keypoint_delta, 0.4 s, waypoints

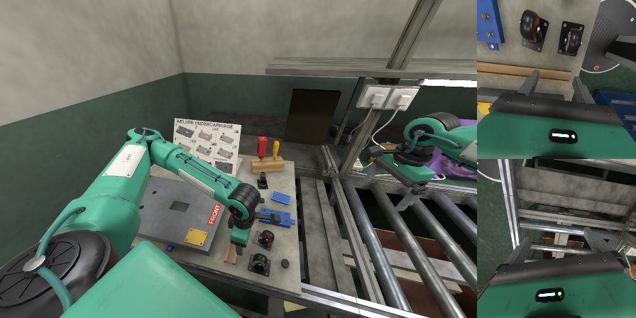R 450 376 340, 1 100 0, -8 0 100, 110. L 13 543 273, 0 100 1, -30 1 -95, 70. Base. Camera 640, 0 59 81, 100 1 0

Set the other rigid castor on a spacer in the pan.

R500500500500500500500500500 L561504459500500498501502498 B500500500
